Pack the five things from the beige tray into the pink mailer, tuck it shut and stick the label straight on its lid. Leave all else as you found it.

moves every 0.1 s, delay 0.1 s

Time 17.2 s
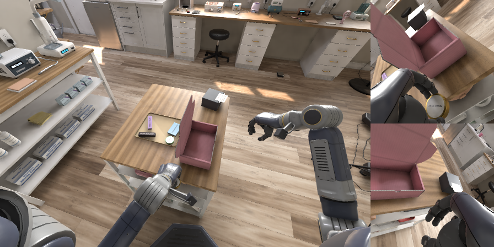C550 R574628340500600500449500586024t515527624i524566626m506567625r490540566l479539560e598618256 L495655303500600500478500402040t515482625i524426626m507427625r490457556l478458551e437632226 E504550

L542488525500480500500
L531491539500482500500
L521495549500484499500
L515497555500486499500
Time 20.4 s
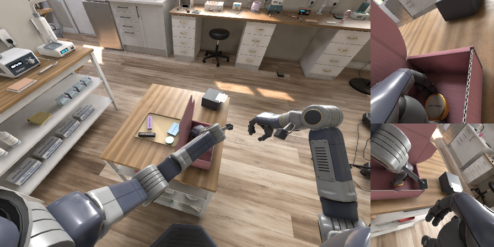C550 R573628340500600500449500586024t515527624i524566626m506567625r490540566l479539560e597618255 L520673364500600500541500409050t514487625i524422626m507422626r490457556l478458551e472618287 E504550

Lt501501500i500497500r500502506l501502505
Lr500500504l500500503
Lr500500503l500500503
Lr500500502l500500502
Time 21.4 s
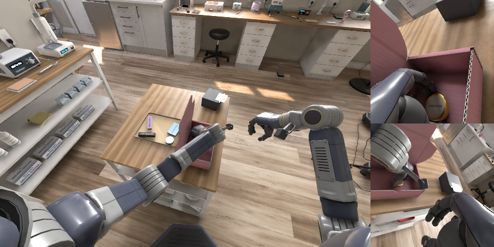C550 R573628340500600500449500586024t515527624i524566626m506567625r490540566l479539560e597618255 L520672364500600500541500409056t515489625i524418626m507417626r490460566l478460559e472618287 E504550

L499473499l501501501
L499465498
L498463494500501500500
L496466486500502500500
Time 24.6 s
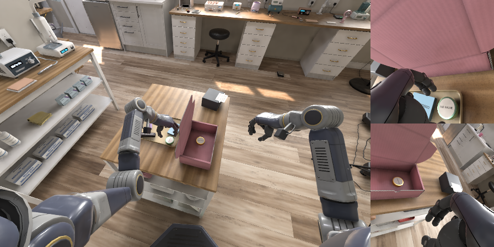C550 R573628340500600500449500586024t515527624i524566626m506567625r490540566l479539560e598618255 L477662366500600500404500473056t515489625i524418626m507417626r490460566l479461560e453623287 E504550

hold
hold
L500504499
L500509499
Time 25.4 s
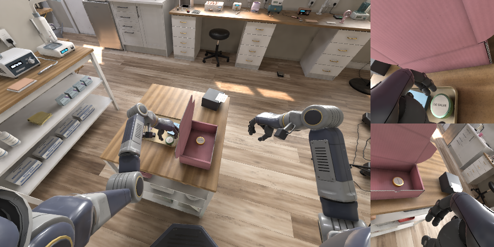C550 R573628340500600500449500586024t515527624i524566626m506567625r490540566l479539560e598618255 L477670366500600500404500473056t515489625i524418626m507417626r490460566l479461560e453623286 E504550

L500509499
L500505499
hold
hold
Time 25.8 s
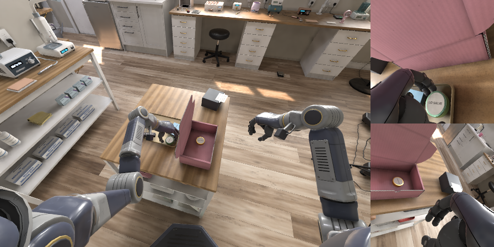C550 R573628340500600500449500586024t515527624i524566626m506567625r490540566l479539560e598618255 L477673366500600500404500473056t515489625i524418626m507417626r490460566l479461560e453623286 E504550

Lt500496500i500504500m500505500
Li500505500
Lt500495500i500505500m500506500
Lt500496500i500505500m500506500
Lt500496500i500506500m500506500
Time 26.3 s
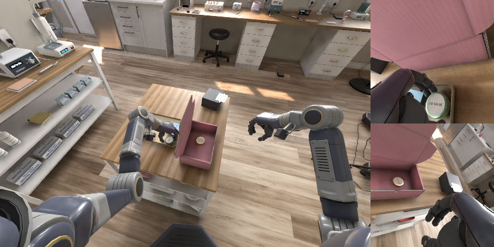C550 R573628340500600500449500586024t515527624i524566626m506567625r490540566l479539560e598618255 L477673366500600500404500473046t515484625i524423626m507423626r490460566l479461560e453623286 E504550

Lt500496500i500506500m500506500
Lt500499499i499502499m500501499
Lt500492499i499503499m500502499r500500499l500500499
L499500499t501486498i499505499m500504498r500500497l500500497
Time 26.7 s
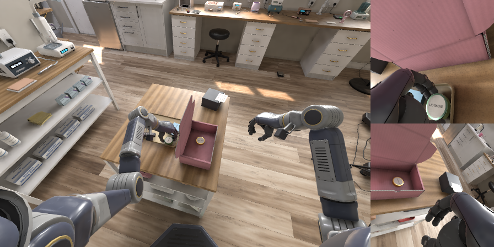C550 R573628340500600500449500586024t515527624i524566626m506567625r490540566l479539560e598618255 L477673366500600500404500473043t515484625i524426625m507427625r490460566l479461560e453623286 E504550

Lt501484497i499507499m500506498l501500497
Lm500507498r500500497l501499497
Lt501485497i499509498m499508498r500500497l501499497
Lr500500497
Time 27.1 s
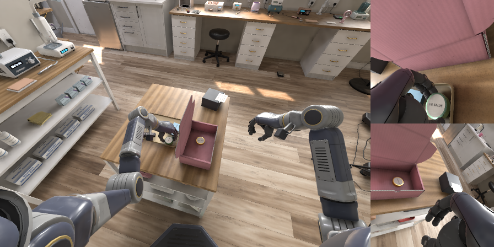C550 R573628340500600500449500586024t515527624i524566626m506567625r490540566l479539560e598618255 L477673366500600500404500473040t515482624i524426625m507427625r490460562l479460556e453623286 E504550

Li499509499r500500497l500500498
hold
L499498498r500499497l500500498
L499494497
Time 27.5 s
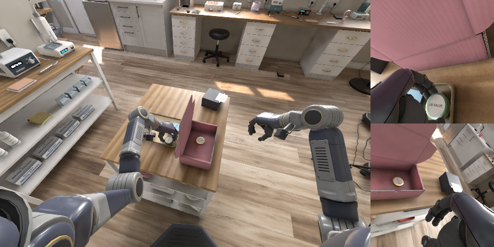C550 R573628340500600500449500586024t515527624i524566626m506567625r490540566l479539560e598618255 L477673366500600500404500473040t515482624i524426626m506428625r490460559l479460553e453624286 E504550

L499488495500498500500
L498483484500493500500r499499499l500499499
L497482470500486500500
L496486454500480500500
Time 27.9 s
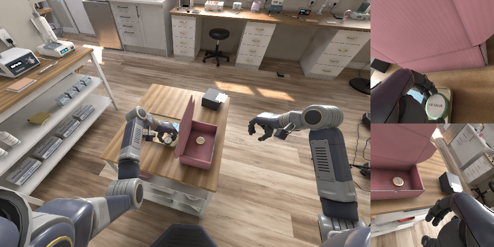C550 R573628340500600500449500586024t515527624i524566626m506567625r490540566l479539560e598618255 L476667359500600500407500462040t515482624i524426626m506428625r490459557l479459551e453628277 E504550

L494490443500475500500m501506498r500499499l500499499
L493492439500473500500
L493493439500472500500
L494493439499471500500
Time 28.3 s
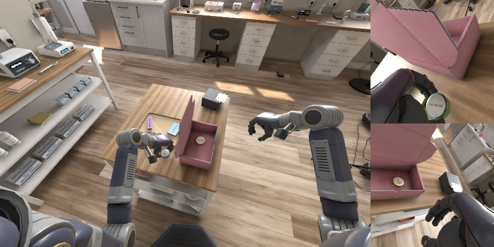C550 R573628340500600500449500586024t515527624i524566626m506567625r490540566l479539560e598618255 L474663334499600501429500429040t515482624i524426626m507428625r490458556l478458551e448635245 E504550

L496493439499471500500
L504493443500471500500
L515492449500471500500
L531491461499472499500
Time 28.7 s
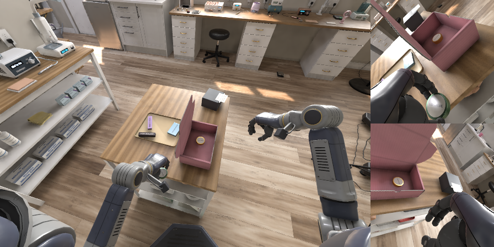C550 R574628340500600500449500586024t515527624i524566626m506567625r490540566l479539560e598618256 L476660310499600500466500406040t515482624i524426626m507428625r490458556l478458551e437628217 E504550

L544489473500474499500
L551487488500476500500
L553485501500480500500
L547486516500483500500
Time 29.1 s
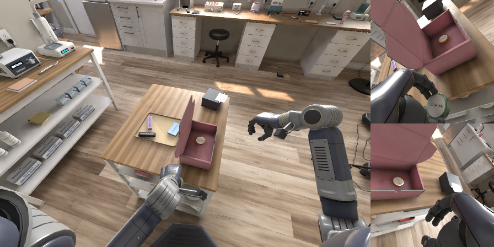C550 R573628340500600500449500586024t515527624i524566626m506567625r490540566l479539560e598618256 L497654303501600500500500400040t515482624i524426626m507428625r490458556l478458551e439633232 E504550

L538489529500484501500
L527493542499486500500
L517496553499488500500
L511498559500488499500
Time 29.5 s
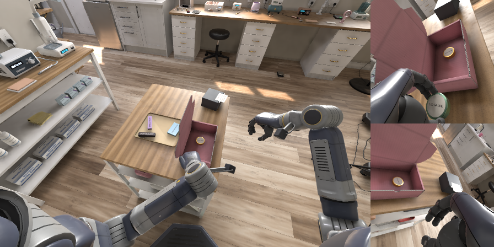C550 R573628340500600500449500586024t515527624i524566626m506567625r490540566l479539560e598618255 L510651320499600500522500402040t515482624i524426626m507428625r490458556l478458551e452633262 E504550

L510499560500488499500
L509501555500489499500
L508504548501490499500
L505506533501494499500
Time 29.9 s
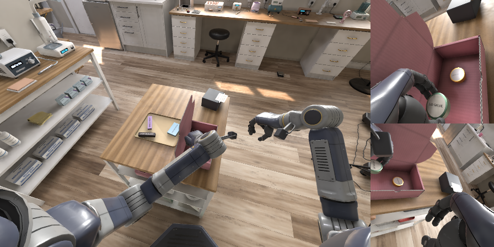C550 R573628340500600500449500586024t515527624i524566626m506567625r490540566l479539560e598618255 L514652342500600500536500407040t515482624i524426626m507428625r490458556l478458551e460628276 E504550

L502507517500497500500
L499505506
hold
L498500499501500499500
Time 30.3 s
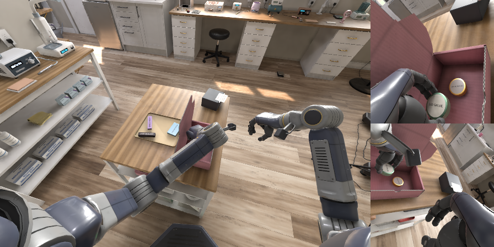C550 R573628340500600500449500586024t515527624i524566626m506567625r490540566l479539560e597618255 L515654349499600499541500409040t515482624i524426626m507428625r490458556l478458551e464624282 E504550

hold
L499500499
L499506499
L499514499
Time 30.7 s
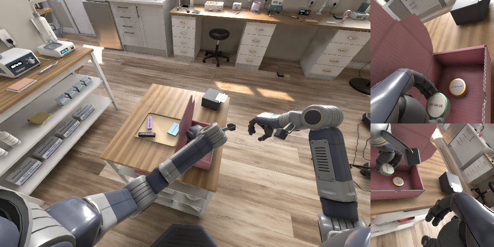C550 R573628340500600500449500586024t515527624i524566626m506567625r490540566l479539560e598618255 L515655349500600500541500409040t515482624i524426626m507428625r490458556l478458551e463625281 E504550

L499525499
L499534499
L499532499
L499525499
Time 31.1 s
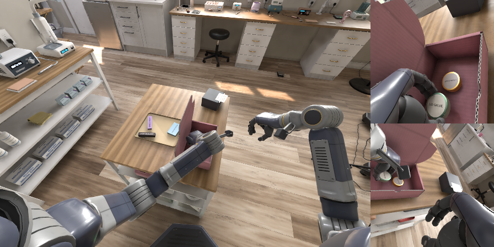C550 R573628340500600500449500586024t515527624i524566626m506567625r490540566l479539560e598618255 L515667349500600500541500409040t515482624i524426626m507428625r490458556l478458551e462626279 E504550

L499516499
L499508499t501487498i499508498m499506499r500499500
L499503499t501495500i500503500m500502500
Lt500501500i500499500m500499500r500501500
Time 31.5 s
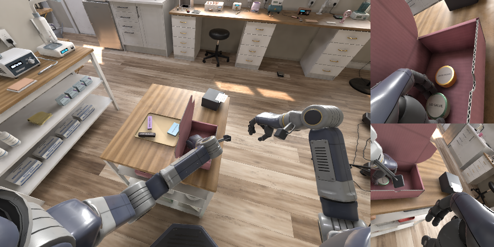C550 R573628340500600500449500586024t515527624i524566626m506567625r490540566l479539560e598618255 L515673349500600500541500409040t515482624i524426626m506428625r490457556l478458551e462627278 E504550

Lt500502500i500498500m501498500r500501500
Lt500503500i500497500m500497500
Lt500503500i500496500m500496500
Lt500505500i500493500m500492500r500500503l501502502
Lt500503500i500495500r500501503l501502505
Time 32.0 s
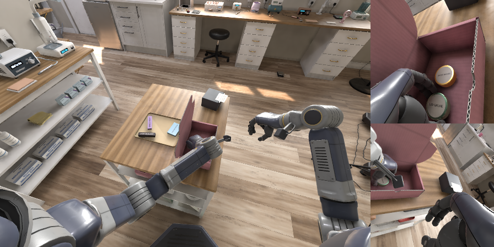C550 R573628340500600500449500586024t515527624i524566626m506567625r490540566l479539560e598618255 L515673349500600500541500409051t515487624i524420626m507422626r490458557l478459551e462627278 E504550

Lr500501507l500501504
Ll500501503
Lr500500504
Lr500500502l500500502
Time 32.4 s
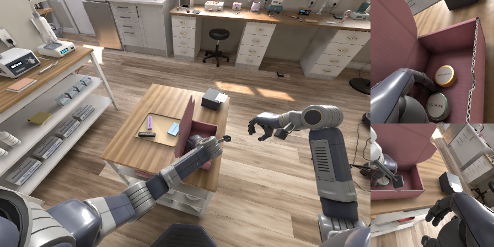C550 R573628340500600500449500586024t515527624i524566626m506567625r490540566l479539560e598618255 L515673349500600500541500409056t515489624i524418626m507418626r490459563l478461556e462627278 E504550

Lr500500502l500500502
hold
Ll501500502
L499499499
L499494499l500500502
L499486499l500500501
L499475500
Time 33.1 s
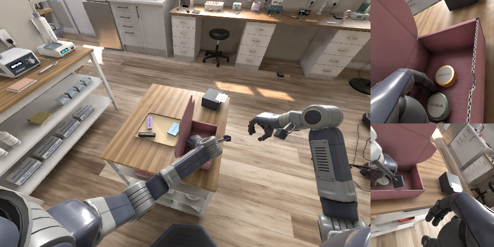C550 R573628340500600500449500586024t515527624i524566626m506567625r490540566l479539560e598618255 L515672349500600500541500409056t515489624i524418626m507418626r490459566l479461559e462627278 E504550

L499464499t500502500i500497500m500497500
L498461494500501500500t500511500i500489500m500489500
L497464487500502500500t500519500i500481500m500481500
L493476471500505500500t501519499i499484499m500480500
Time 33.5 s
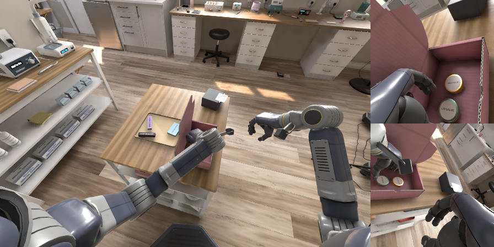C550 R573628340500600500449500586024t515527624i524566626m506567625r490540566l479539560e598618255 L515659348500600500540500408064t515492625i524413626m507413626r490459566l479461560e462626279 E504550

L491487454500509500500t501512498
L489495443500511501500i500496499
L488499438500512501500
L486501438499513500500
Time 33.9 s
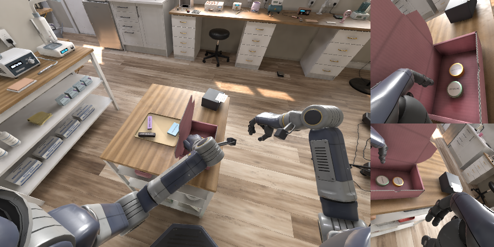C550 R573628340500600500449500586024t515527624i524566626m506567625r490540566l479539560e598618255 L511652328500600501527501404096t515512623i523398626m507394626r490459566l479461560e454633264 E504550

L483502440499513500500
L473503452499514500500
L461504466499515500500
L450504482500514500500
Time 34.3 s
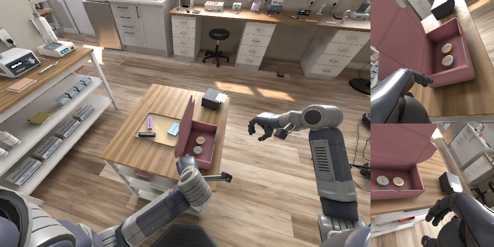C550 R573628340500600500449500586024t515527624i524566626m506567625r490540566l479539560e598618255 L501652305500600500507500400096t515512623i524396625m507393626r490459566l479461560e440634237 E504550

L444504496500511500500
L445503512500506501500
L451502526500501501500
L461502540500497500500
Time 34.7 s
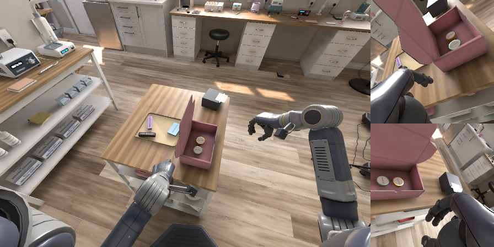C550 R574628340500600500449500586024t515527624i524566626m506567625r490540566l479539560e598618256 L479654307500600500494500400096t515512623i524396625m507393626r490459566l479461560e439629219 E504550

L469502550501496500500
L475501556501496500500
L479500558500496500500
L481500559500496500500
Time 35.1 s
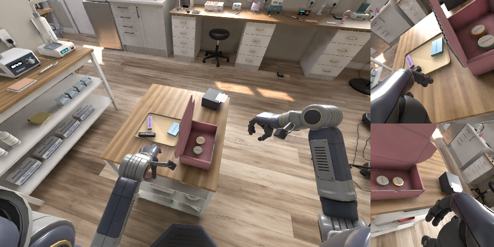C550 R573628340500600500449500586024t515527624i524566626m506567625r490540566l479539560e598618255 L466655329500600500499500400096t515512623i524396625m507393626r490459566l479461560e446635238 E504550

L481500560501496501500
L481499560501496501500
L482500560501497500500
L482500560501497500500
